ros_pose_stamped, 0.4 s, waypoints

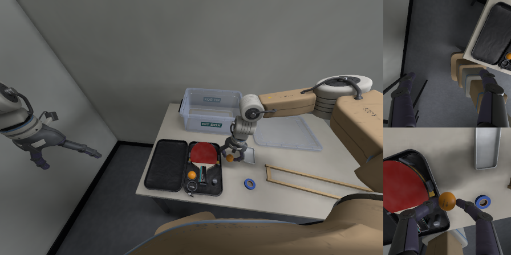R 349 -288 883, 0 -1 -100, -65 -76 0, 33, tips 0 -25 146, 0 25 146. L 380 300 1082, 0 0 -100, 0 -100 0, 126, tips 0 75 146, 0 -74 147. Base. Head -15 48. Camera 94 -21 1456, 65 -17 -74, -26 -97 0
right_pose: {position: {x: 0.3489, y: -0.2880, z: 0.8827}, orientation: {x: 0.939, y: -0.344, z: 0.001, w: 0.003}}
right_gripper: {position: 0.0327}
right_thumb: {thumb_x: 0.0000, thumb_y: -0.0247, thumb_z: 0.1460}
right_index: {index_x: 0.0000, index_y: 0.0246, index_z: 0.1462}
left_pose: {position: {x: 0.3802, y: 0.3001, z: 1.0820}, orientation: {x: -1.000, y: -0.001, z: 0.000, w: 0.002}}
left_gripper: {position: 0.1261}
left_thumb: {thumb_x: 0.0000, thumb_y: 0.0746, thumb_z: 0.1460}
left_index: {index_x: 0.0000, index_y: -0.0740, index_z: 0.1466}
base: {forward: 0.0000, left: 0.0000, turn_left: 0.000}
head: {pan: -0.260, tilt: 0.836}

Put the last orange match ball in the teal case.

right_pose: {position: {x: 0.3113, y: -0.1484, z: 0.8830}, orientation: {x: 0.939, y: -0.345, z: -0.002, w: 0.001}}
right_gripper: {position: 0.0183}
right_thumb: {thumb_x: 0.0000, thumb_y: -0.0200, thumb_z: 0.1449}
right_index: {index_x: 0.0000, index_y: 0.0179, index_z: 0.1444}
left_pose: {position: {x: 0.3803, y: 0.3009, z: 1.0818}, orientation: {x: -1.000, y: 0.000, z: 0.000, w: 0.002}}
